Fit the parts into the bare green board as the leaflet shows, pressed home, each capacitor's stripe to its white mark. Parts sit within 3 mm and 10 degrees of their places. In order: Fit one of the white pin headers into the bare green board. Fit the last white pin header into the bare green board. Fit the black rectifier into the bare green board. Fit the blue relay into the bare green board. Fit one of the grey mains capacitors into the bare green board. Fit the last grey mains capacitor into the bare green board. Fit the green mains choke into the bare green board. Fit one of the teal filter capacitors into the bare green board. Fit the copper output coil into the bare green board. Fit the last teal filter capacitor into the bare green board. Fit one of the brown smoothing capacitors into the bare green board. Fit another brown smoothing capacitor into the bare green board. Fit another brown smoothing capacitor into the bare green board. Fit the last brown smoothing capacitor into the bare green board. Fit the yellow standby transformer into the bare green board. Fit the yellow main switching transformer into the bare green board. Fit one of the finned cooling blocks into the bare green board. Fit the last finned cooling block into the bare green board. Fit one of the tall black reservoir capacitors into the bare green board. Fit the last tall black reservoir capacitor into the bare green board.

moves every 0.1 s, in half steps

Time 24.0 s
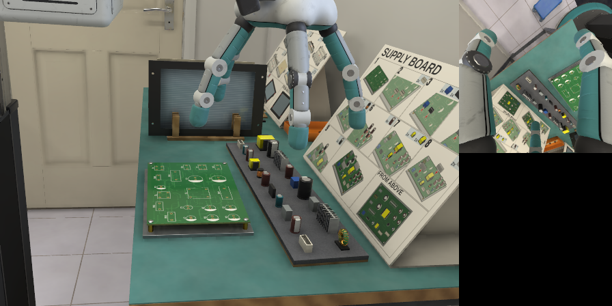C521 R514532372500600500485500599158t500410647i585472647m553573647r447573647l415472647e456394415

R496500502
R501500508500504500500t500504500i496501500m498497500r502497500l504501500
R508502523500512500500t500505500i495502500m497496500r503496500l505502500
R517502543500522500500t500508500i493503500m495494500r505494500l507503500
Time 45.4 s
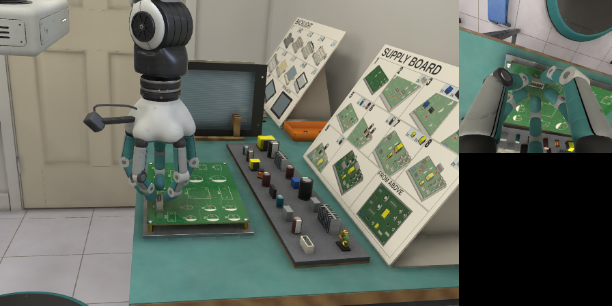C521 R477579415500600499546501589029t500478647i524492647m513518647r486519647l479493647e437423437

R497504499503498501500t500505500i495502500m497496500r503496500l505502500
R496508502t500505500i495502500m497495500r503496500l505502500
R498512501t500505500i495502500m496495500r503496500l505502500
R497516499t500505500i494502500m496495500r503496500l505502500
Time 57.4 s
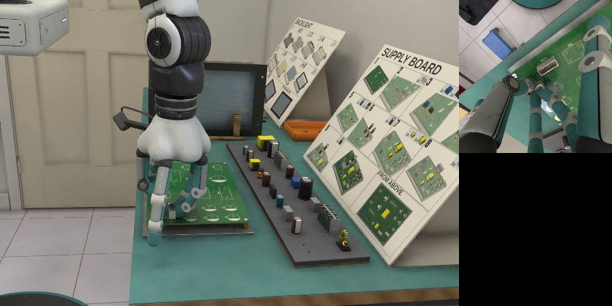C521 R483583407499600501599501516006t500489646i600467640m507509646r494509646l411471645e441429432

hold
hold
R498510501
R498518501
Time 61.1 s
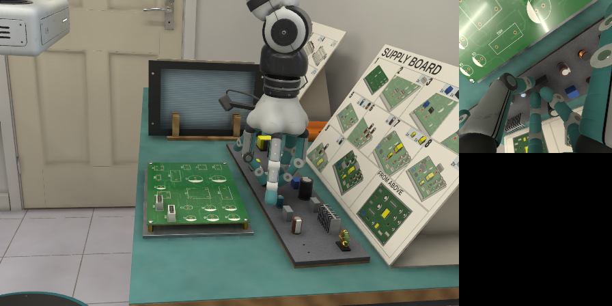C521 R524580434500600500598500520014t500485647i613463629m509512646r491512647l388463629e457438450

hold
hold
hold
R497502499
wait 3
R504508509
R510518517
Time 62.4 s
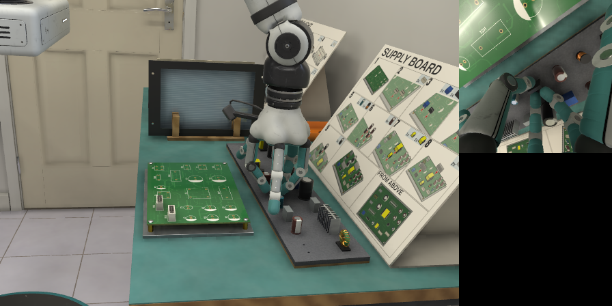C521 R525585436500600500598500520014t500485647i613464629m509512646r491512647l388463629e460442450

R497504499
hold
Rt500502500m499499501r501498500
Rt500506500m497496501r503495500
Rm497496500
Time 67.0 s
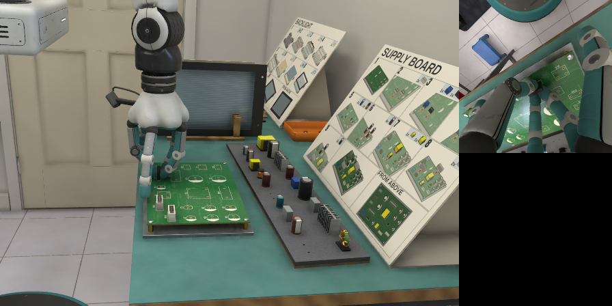C521 R473583443501600499598499520002t500492646i589471645m506508647r494507646l410471645e443422451

R497504499
R497500499
R497500499
hold
hold
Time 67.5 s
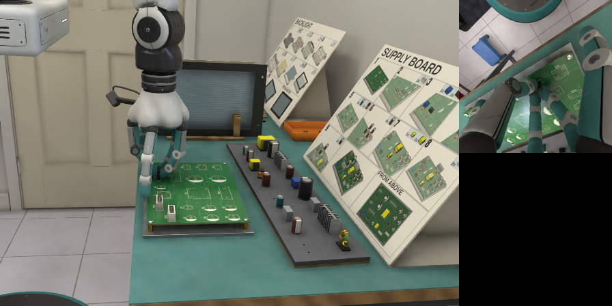C521 R473583443501600499598499520003t500491647i589471645m506508647r494508647l410471645e442422451

Rt500511493m494491494r507491494
Rt500499500m500499500r500499500
Rm500501500r500501500
Rr500501500
Rt500500499m500501499r500501499
Ri502499499r499501499l498499499
Rt500497499m502502499r498502499
Rt500496500
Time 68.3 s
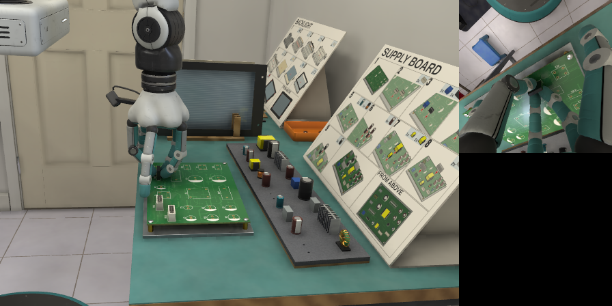C521 R473583443501600499598499520010t500488646i591470644m508511647r492510646l409470644e442422451

Rt500497500
Ri510497495l489497494
R499492498t500497500i513496492m502503500r498503500l487496492
R500476500t500494500i516495490m504505500r496506500l487496492
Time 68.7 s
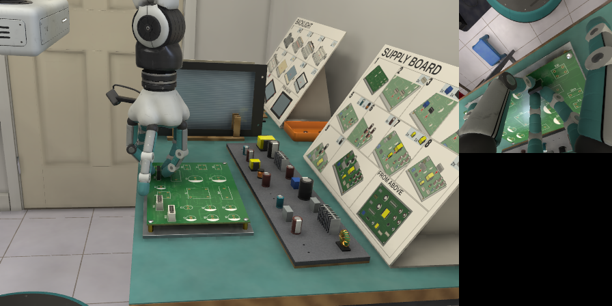C521 R473582443501600499598499520015t500484646i600467639m509513646r491512646l399467639e441421451

R517470499t500494500i512496491m503505500l488496491
R547476501i509497493l491497492
R573488502i504499496l494498494
R591496503
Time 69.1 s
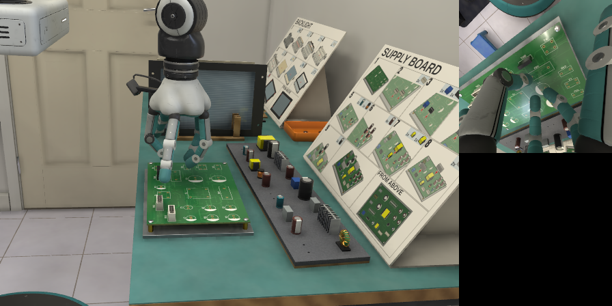C521 R484577443501600499598499520026t500479646i610464632m512517647r487517646l389464631e440420453

R599502501i503499497l497499498
R602502502
R602500502
R602500502502500499500
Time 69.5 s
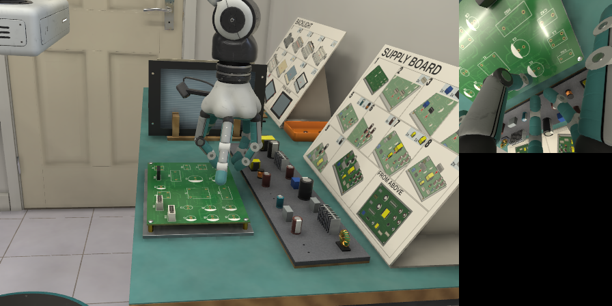C521 R507577444501600499598499520026t500479646i610464632m512517647r487517646l387463629e448427455

R600502503i504499496
R599502501500500500500
R593500502500500500500
R582500502
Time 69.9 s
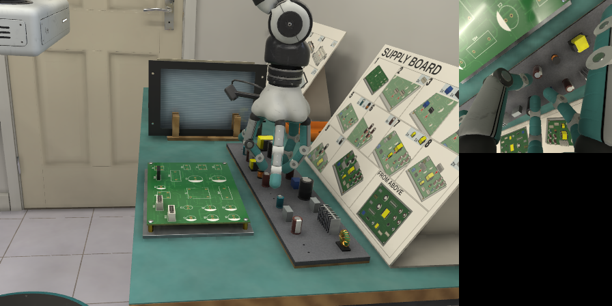C521 R528577444500600500598500520026t500479646i611464631m512517647r487517646l387463629e457436456

R562506501
R538514501
R518514501
hold
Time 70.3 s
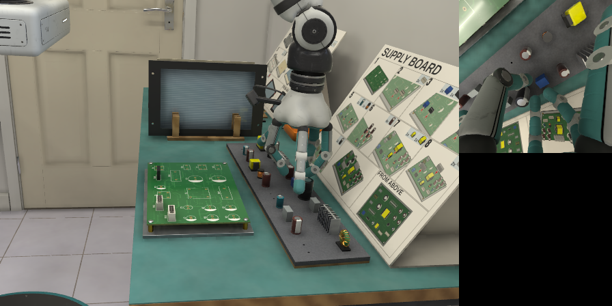C521 R536579445500600500598500520026t500479646i611464631m512517647r487517646l387463629e462443456

R500502500
hold
hold
R503510507
R509518516500498500500
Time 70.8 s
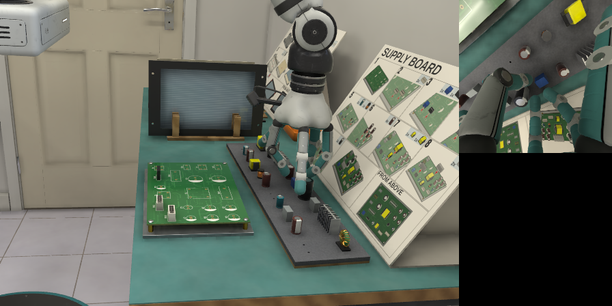C521 R536580445500600500598500520026t500479646i611464631m512517647r487517646l387463629e462444456

R508524514
R502524505
R498520501
R497512499
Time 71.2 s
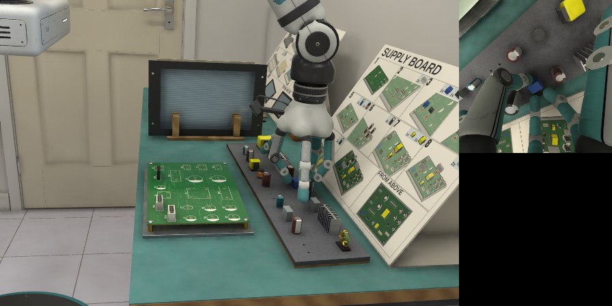C521 R538585447500600500598500521026t500479646i611464631m512517647r487517646l387463629e465447457

R497506499
hold
Rt500501500i502499498m499499500r501499500
Rt500504500m497496500r503497500
hold
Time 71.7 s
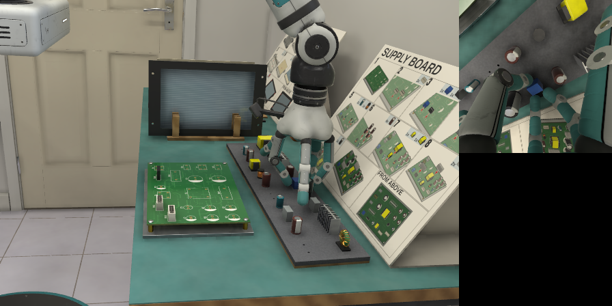C521 R538586447500600500598500521024t500480646i611464631m511516647r488516647l387463629e465448457

Rt500504500m497496500r503496500
Rt500504500m497495500r503496500
Rt500502500m497495500r503496500
Rm499498499r501499499
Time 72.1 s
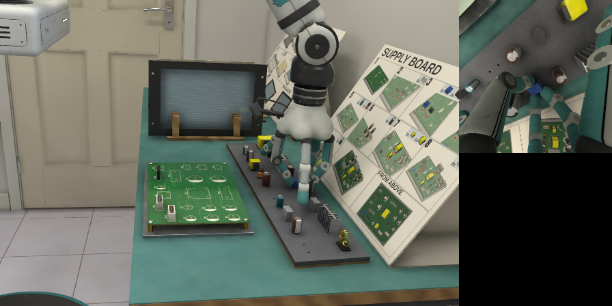C521 R538586447500600500598500521016t500483647i611464631m509512648r491513647l387463629e465448457

Rt500509495i499500500m495493495r504494495l502500502
R496502500t500517489i497501503m492488490r508488491l505501504
Rt500521486i494502505m489484488r510485489l506502506
R497498499i494502505l506502505
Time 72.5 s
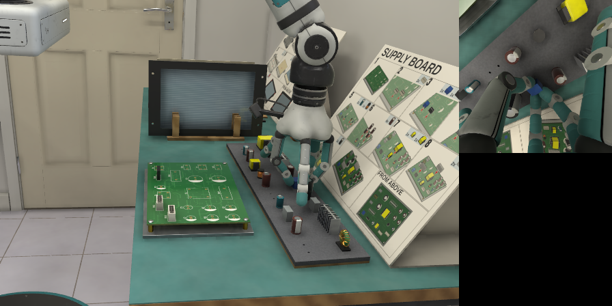C521 R538586447500600500598500521012t500485646i607465634m507511646r492512645l391464633e465448457

R497482499i494502505m491485489l506502505
R494466501i494502504l506502505
R469460503i496501503m491484489l506502505
R441462505l506502504
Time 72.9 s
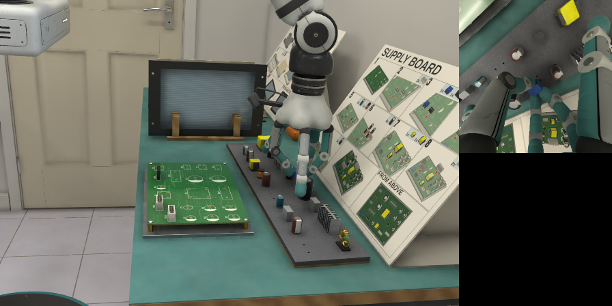C521 R536580447500600500598500521012t500485646i599468641m507511646r492512645l397466638e462443457

R411476507501502502500m492484489l503501502
R395492510501504502500
R387500512r508485490l503501502
R386500510500502500500
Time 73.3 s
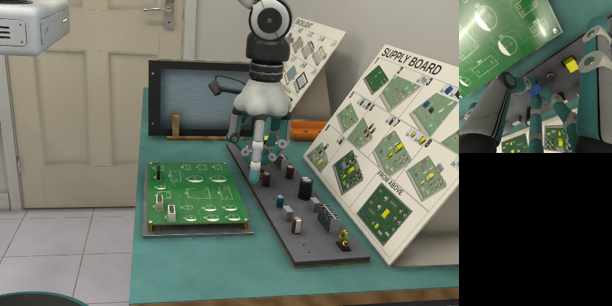C521 R515577449500600500598500519012t500485646i600467640m507511646r493511645l401468640e453430458

R386502510501504502500
R386502510
R387500512501502502500
R389500511501502502500
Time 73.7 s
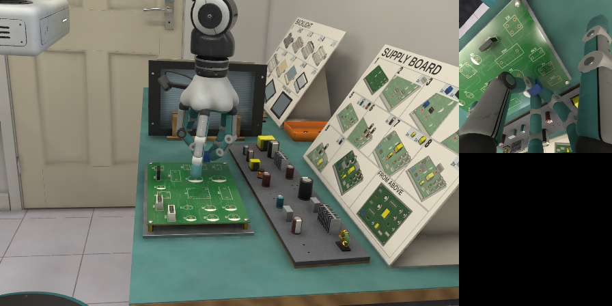C521 R491577452500600500599500517012t500485646i600467640m507511646r492511645l404469642e444422459

R399502508
R413506506500502500500r507485491
R441516505
R468524501
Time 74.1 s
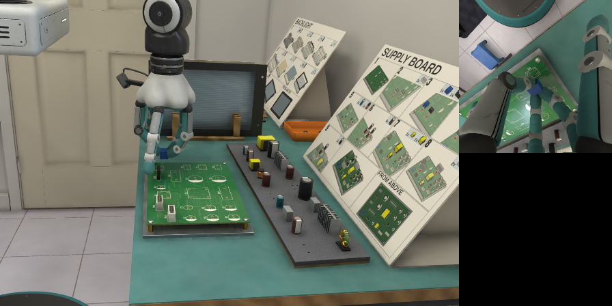C521 R473578454500600500599500516012t500485646i600467640m507511646r492511646l404469642e439418459

R487518499501500502500m493483489
hold
hold
R497504499
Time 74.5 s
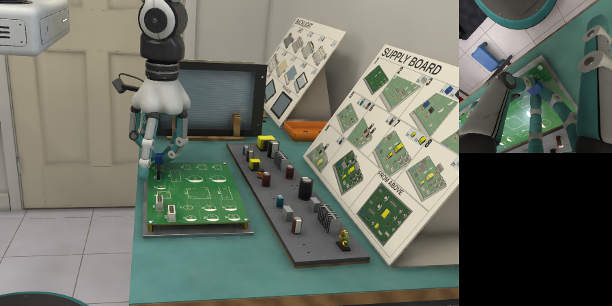C521 R472580454499600500599501516012t500485646i600467640m507511646r492511646l404469642e440419458

R499508498500502500500
R499510498
R497512499
R497512499
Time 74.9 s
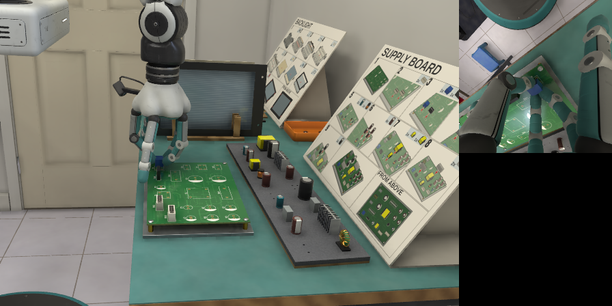C521 R472582454499600500599501515012t500485646i600467640m507511646r492511646l404469642e442421458

R497512499
Rr506485491
hold
hold
R497518499t500525482m491479485r509481487
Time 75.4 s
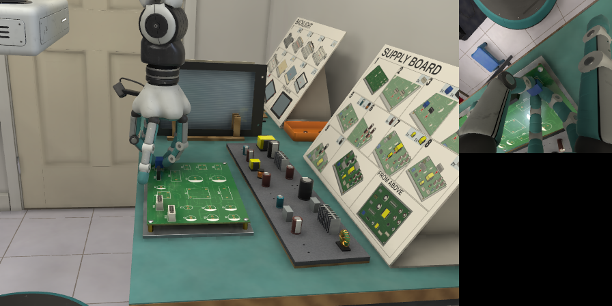C521 R472582454499600500599501515012t500485646i600467640m507511646r492511645l404469642e443421458

R497526499t500527481m490478484r509480486
R497530499t500526481m486480483r513481484
R497530499m486480484
hold
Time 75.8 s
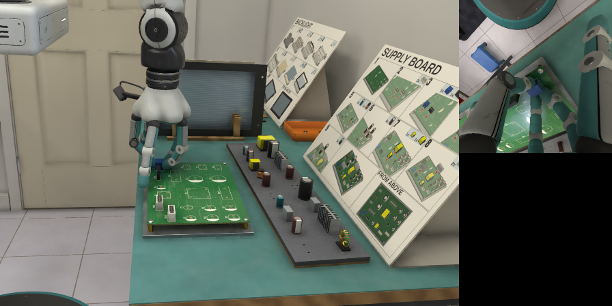C521 R472584454499600500599501515010t500485645i600467640m506510645r493511644l404469642e445423457

R497524499
R497516499
R497506499
R497502499
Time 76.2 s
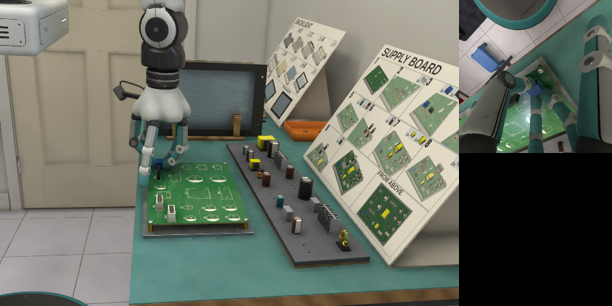C521 R472584454499600500599501515010t500485645i600467640m506511645r493511644l404469642e444422458

R497498499
R497498499
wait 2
Rt500514492m493489493r507490493
Rt500499500m500499500r500499500
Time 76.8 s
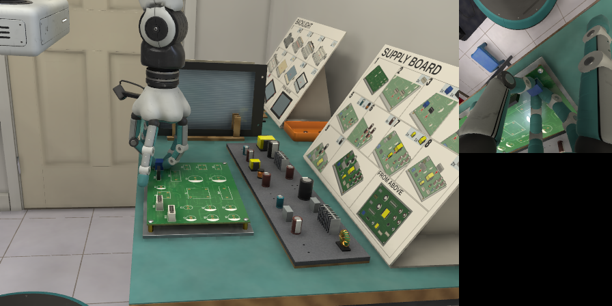C521 R472584454499600500599501515012t500485645i600467640m506511646r493511645l404469642e444422458

Rm500501500r500501500
R497500499m500500499r500500499
Rt500500499m500500499r500500499
Rm501500499r499500499
Rt500500499
hold
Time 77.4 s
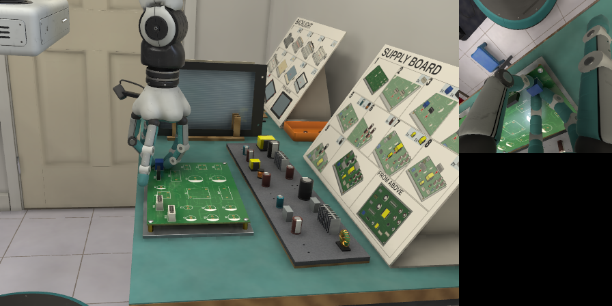C521 R472583454499600500599501515016t500482645i600467640m508513645r492513645l404469642e443422458

R499492498i513496489m500498499r499499500l484495487
R504476494t500507497i510497492m497493497r503494498l488496491
R520470482t500514493i506498495m493488493r507489494l495498496
R543476465t500517490i498501502m492487491r509487491l506502504
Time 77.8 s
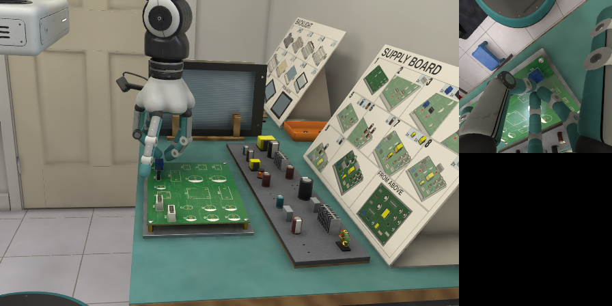C521 R475579451499600500599501515001t500492640i607465634m506506642r493506642l394465635e440419457

R566488451502498499500t500493504i504499497m504507503r496506503l494498495
R578496441i504499497m505510505
R585500435500498500500t500489507i505498496r496509505
R587500435499496498500i504499496
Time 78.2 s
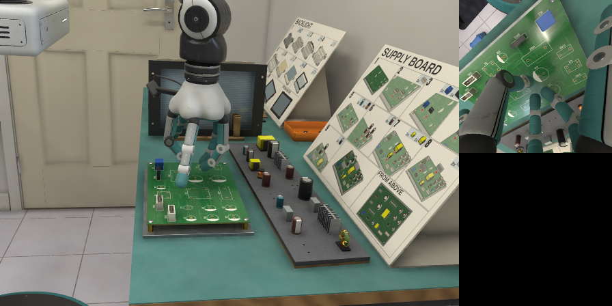C521 R492577439499600501599501517019t500482646i610464632m510513646r490514646l388463630e443423452

R585500435499496498500i503499497
R585502435
R585502435499498498500
R586502437499496498500
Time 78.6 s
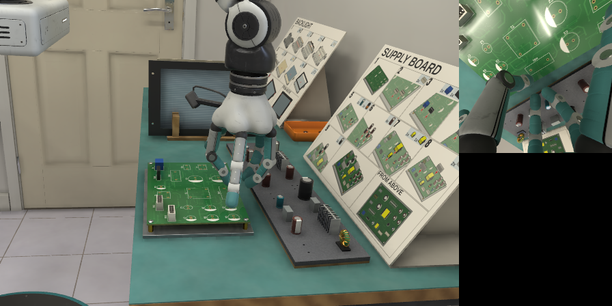C521 R511577425499600501598500519020t500481647i613463629m511514646r489514647l388463630e450431446

R580500440
R570502446
R555506457
R536512473
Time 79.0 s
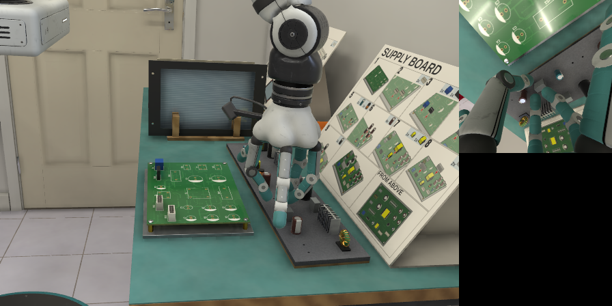C521 R525578415499600501598501520020t500481647i613463629m511514646r489514647l388463630e456441440

R519514485
R506508495499498498500
hold
hold
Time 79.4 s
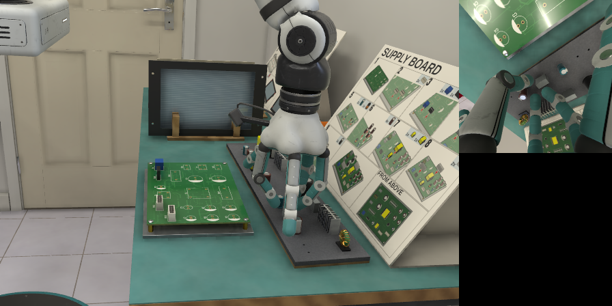C521 R528580413500600500598500521020t500481647i613463629m511514646r489514647l388463630e458444439

hold
hold
R504508509
R510518517500502500500
R507524516
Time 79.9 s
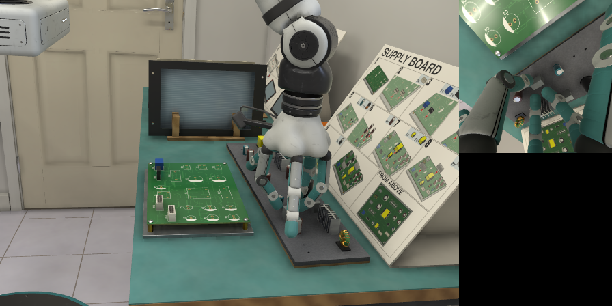C521 R530582415500600500598500520020t500481647i613463629m511514646r489514647l388463630e459445440

R501524506
R498518501
R497512499
hold
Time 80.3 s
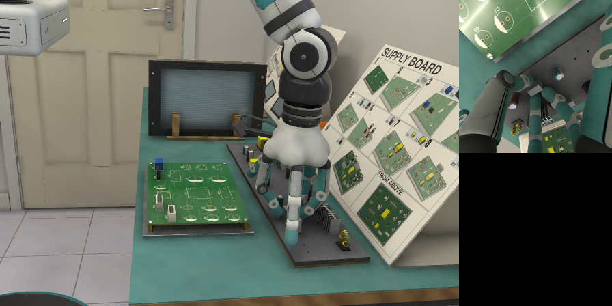C521 R530585416500600500598500520020t500481647i613463629m511514646r489514647l388463630e461448440

R496502500
Rt500503500m499499500r501499500
Rt500506500m497496500r503496500
R498500501
